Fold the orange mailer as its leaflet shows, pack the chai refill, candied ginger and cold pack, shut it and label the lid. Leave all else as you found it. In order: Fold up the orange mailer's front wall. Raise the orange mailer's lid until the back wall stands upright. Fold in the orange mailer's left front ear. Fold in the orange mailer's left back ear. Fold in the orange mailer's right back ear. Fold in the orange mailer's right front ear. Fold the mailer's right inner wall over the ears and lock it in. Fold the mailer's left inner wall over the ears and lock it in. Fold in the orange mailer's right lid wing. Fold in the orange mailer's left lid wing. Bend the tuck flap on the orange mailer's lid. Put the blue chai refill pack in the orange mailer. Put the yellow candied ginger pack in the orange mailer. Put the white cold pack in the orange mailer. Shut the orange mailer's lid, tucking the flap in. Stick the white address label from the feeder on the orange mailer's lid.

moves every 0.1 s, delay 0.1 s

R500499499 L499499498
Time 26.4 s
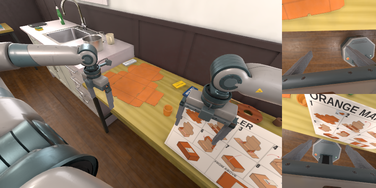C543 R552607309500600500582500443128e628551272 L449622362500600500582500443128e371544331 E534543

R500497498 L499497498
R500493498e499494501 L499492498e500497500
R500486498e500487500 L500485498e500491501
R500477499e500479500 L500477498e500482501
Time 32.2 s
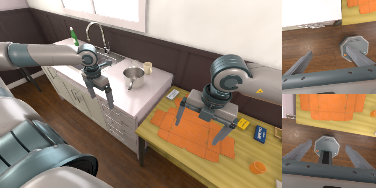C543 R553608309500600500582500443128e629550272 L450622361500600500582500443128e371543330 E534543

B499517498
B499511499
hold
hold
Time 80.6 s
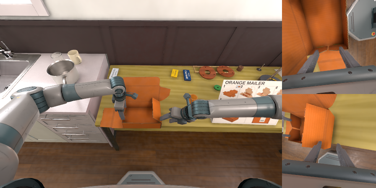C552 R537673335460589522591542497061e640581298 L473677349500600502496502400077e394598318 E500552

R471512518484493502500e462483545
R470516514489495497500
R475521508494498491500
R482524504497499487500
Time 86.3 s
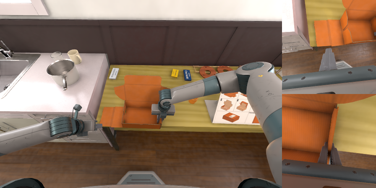C552 R532691340499600500600501496009e604578327 L442672324527588540596473496000e350599259 E500552

R502502497 L493529482506495495500
R502501495500499500500 L490541477508494494500
R502501493500498500500 L491544480509494494500
R502500490500497500500 L494544490509496495500
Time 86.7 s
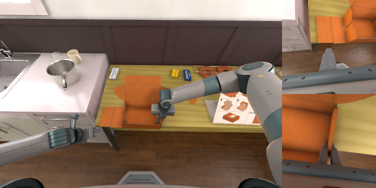C552 R532691339499600500600501496009e604578327 L440681319529584546595468499000e349600251 E500552

R501501490 L497545501508497496500
R501503492500498501500 L499546509507497497500
R501504495 L499543512506497497500
R501505497 L500531509
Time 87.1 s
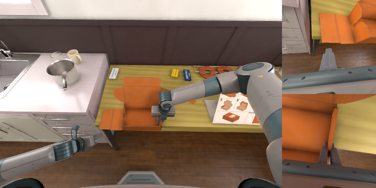C552 R532691337499600500600501499009e604578327 L438696320531578555593464499000e351607242 E500552

L500517504
L500505501501500500500
hold
hold
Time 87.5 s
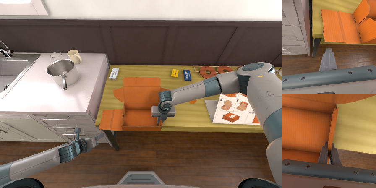C552 R532691337499600500600501499009e604578327 L438702321531576557593463499000e355613240 E500552

hold
L501499507
L501499515e502501514
L501499522e503502519
L501496522e503500520
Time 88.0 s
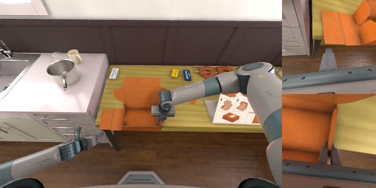C552 R532691337499600500600501499009e604578327 L438702324531576557593463499000e355613241 E500552

L504482516e498494516
L509465508e494488513
L515453502e492486513
L522449500499500500500e495490515
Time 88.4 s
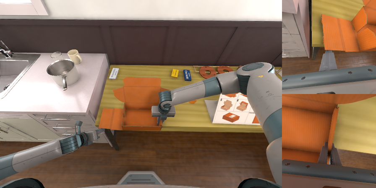C552 R532691337499600500600501499009e604578327 L439698329531576557593463500000e355611246 E500552

L529451500498501500500
L535454500497502500500
L541459499496502500500
L544464500494503500500
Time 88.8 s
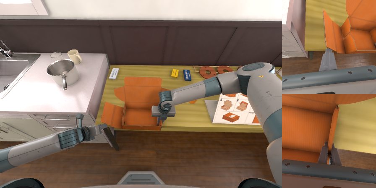C552 R532691337499600500600501498009e605579327 L446682329531577555593463500000e354609251 E500552

L543471502490504500500
L538478505486506500510
L532486509482508499500
L527492512480509498528
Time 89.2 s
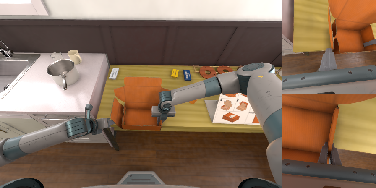C552 R532691337499600500600501498009e604579327 L459672330533582547593463500000e360613263 E500552

L523498515479510496500e516488550
L521502516479510495534e517488546
L522506516479509494500e520491543
L527508517480509494512
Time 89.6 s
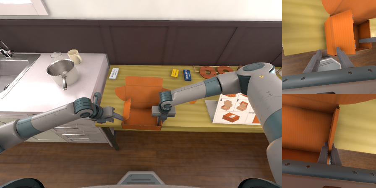C552 R533691337498600500600502498009e605579326 L467672334539590520592460499061e365610278 E500552

L529513513484507498500
L530517509489505503500
L525521505494502509500
L518524502497500513500
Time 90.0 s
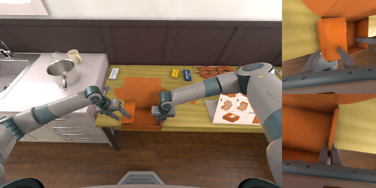C552 R532691337499600500600501498009e604579326 L475676338542591501591458499068e374610290 E500552

L510525500499500516500
L503525499500500518494
L498523499501500518500
L495521500501500517488
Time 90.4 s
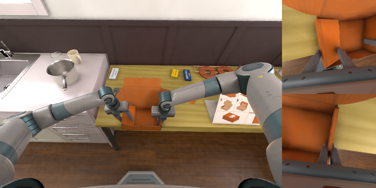C552 R532691337499600500600501498009e604579327 L478684339526597499597474499062e385614298 E500552

L492518499501500516500
L493514499500500516490
L491507499500499517484
L492500499500499517490
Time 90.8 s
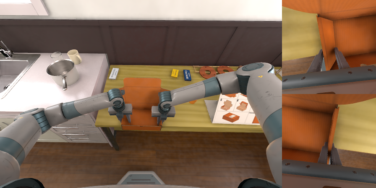C552 R532691337499600500600501498009e604579327 L476689339507600500600493499036e393615302 E500552

L493496500501500516490
L493494500501500515481
L492494500500500515500
L490496500500499516500
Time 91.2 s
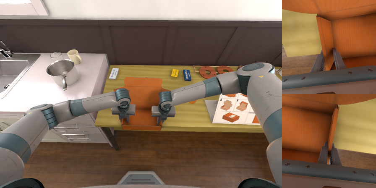C552 R532691337498600500600502499009e604579326 L474688339493600501600507498029e400615307 E500552

L490498500500499515500
hold
hold
L495501500500499507490
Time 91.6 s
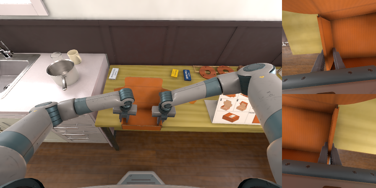C552 R532691337498600500600502499009e605579326 L472687339484599501599516499025e403614310 E500552

L497501500500499506490
hold
L501501500
L501504499
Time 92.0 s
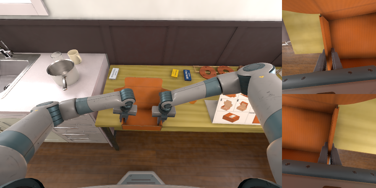C552 R532691337498600500600502498009e605579326 L472687339481598501598519499018e405614310 E500552

L502507499500500502494
L502509499e507501503
L502508499
L503506499500499501504
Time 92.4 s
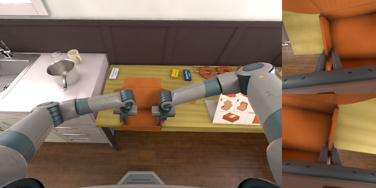C552 R533691337499600500600501498009e605579326 L471688339481598501598519499018e405615310 E500552

L503507499500499496500
L504509499499499491490
L504511499499500486500
L504512499500500485500
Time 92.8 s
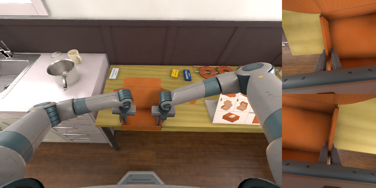C552 R532691337499600500600501498009e604579327 L472689339488599500599512499015e403614310 E500552

L503512499500499489500
L502510499500499495500
L501506499500499500497
hold
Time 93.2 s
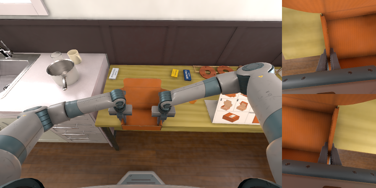C552 R532691337499600500600501498009e604579327 L472690339500600500600500498010e395615305 E500552

hold
R502501499 L503501500
R506498502 L507498503
R519497511 L519497513
R532497522 L533497524
